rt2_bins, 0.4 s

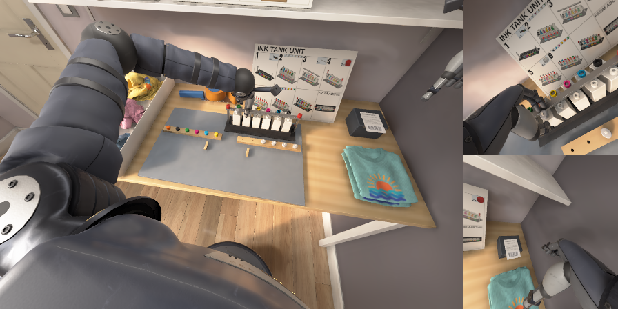R 701 -259 342, 0 0 -100, 89 -46 0, 96, tips 15 -12 123, 21 106 124, 4 106 125, -13 107 122, -28 104 102. L 631 225 125, 0 0 -100, -96 -28 0, 28, tips 15 -25 124, 24 -69 125, 7 -68 125, -10 -41 62, -22 -40 56. Base. Head 27 56. Camera 114 32 617, 50 25 -83, 46 -89 0

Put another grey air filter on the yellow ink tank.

0 128 128 128 128 128 128 0 128 128 128 128 128 128 128 128 128 128 128 128 128 128 128 119 105 143 128 128 143 179 128 128 128 127 127 128 128 128 128 128 128 129 129 128 130 128 128 128 128 128
